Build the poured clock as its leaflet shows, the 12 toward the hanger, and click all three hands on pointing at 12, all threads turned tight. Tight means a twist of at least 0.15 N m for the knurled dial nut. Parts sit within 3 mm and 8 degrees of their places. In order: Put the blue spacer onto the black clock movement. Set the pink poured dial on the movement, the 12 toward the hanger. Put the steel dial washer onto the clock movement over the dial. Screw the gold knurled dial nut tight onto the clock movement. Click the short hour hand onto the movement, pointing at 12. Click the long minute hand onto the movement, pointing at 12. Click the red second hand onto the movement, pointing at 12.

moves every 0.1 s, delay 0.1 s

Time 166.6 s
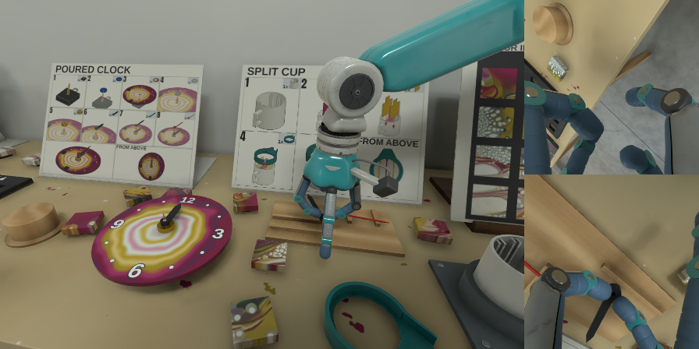C527 R524563339495600507402494521007t500490611i586500616m500511612r414500616e593480330 L402538284481587546588536469032t500526622i519500591m500480623r481500591e388522199 E466527

R471480493517506513500i494500503r504500502
R466481492515506514500
R458480491513507516500i495500503r503500502e482511506
R451481491508508515500i496500502r504500502
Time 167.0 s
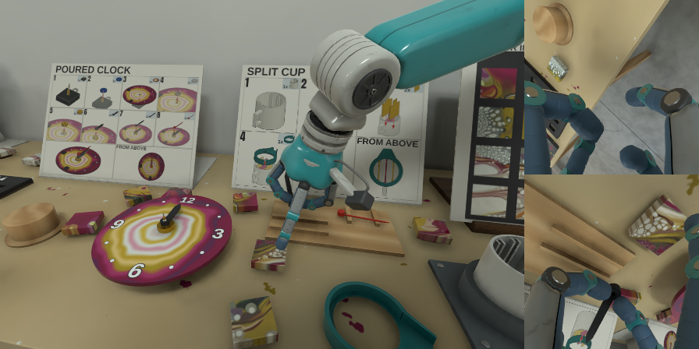C527 R509554336477592531408468525007t500490612i580500619m500511612r419500619e591481331 L402538284481587546588536469032t500526622i519500591m500480623r481500591e388522199 E466527

R446483491501508512500
R445487491494508507500r501500500
R446491491488508500500r501500500
R452495492485507494500
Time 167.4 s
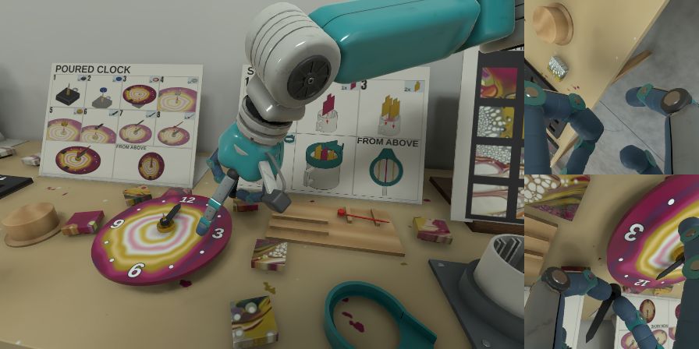C527 R485548332468589533418457537007t500490612i577500621m500511612r422500621e574487334 L402538284481586546588536469032t500526622i519500591m500480623r481500591e388522199 E466527

R461498494484506489500
R468501495484505486500
R471502496485505486500
R477505496487504488500
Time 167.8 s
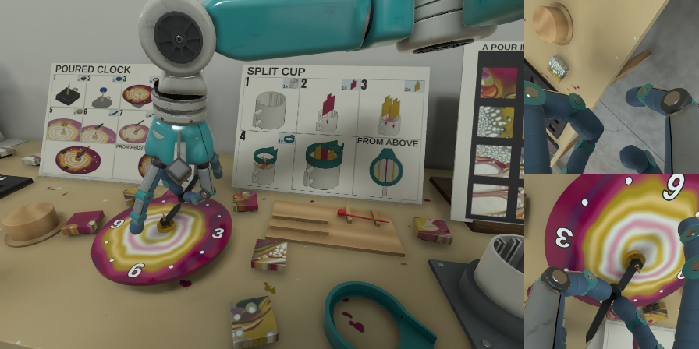C527 R468548329487598512416482552007t500490612i577500621m500511612r423500621e550488334 L402538284480586546588536469032t500526622i519500591m500480623r481500591e388522199 E466527

R483508497490503490500
R490507498494502494500
R496503499
R500500500
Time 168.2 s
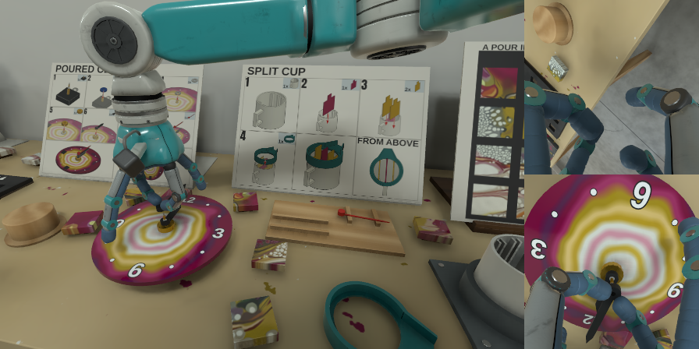C527 R462551328500600499417500556007t500490612i577500621m500511612r423500621e535490329 L402538284481587546588536469032t500526622i519500591m500480623r481500591e388522199 E466527

R501499500501500500500
hold
R501499500500499500500
R503500501500497500500
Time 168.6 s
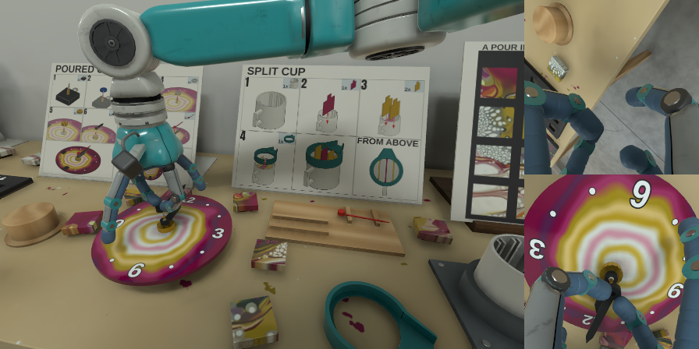C527 R462551328500600500417500556007t500490612i577500621m500511612r423500621e535490329 L402538284481587546588536469032t500526622i519500591m500480623r481500591e388522199 E466527

R503502501500497500500
R502504500
R501505499
R500504499
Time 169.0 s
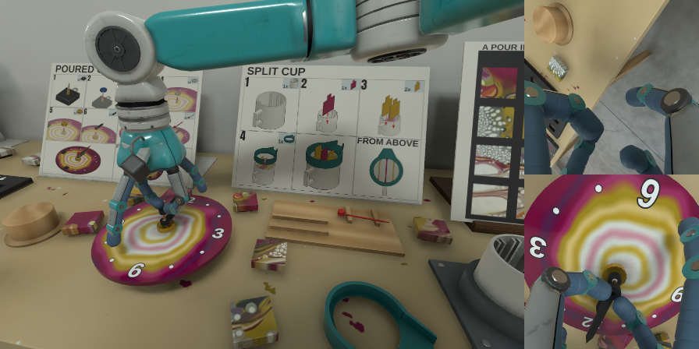C527 R463553328500600500416500554007t500490612i577500621m500511612r423500621e535490329 L402538284481587546588536469032t500526622i519500591m500480623r481500591e388522199 E466527

R500503499
R501503499
R501503500
R501502500
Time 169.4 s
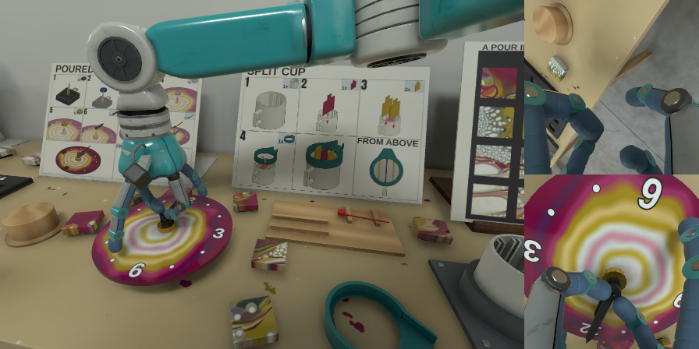C527 R463555328500600500416500554007t500490612i577500621m500511611r423500621e535492329 L402538284481587546588536469032t500526622i519500591m500480623r481500591e388522199 E466527

hold
R501501500
hold
R500499500
hold
hold
R501499500
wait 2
Rt500506496i501500499m500490493r499500500
R501500500t500510493i503500499m500484488r497500499
R501501500t500514489i502500499m500479482r499500500
R501502500i499500500r501500501
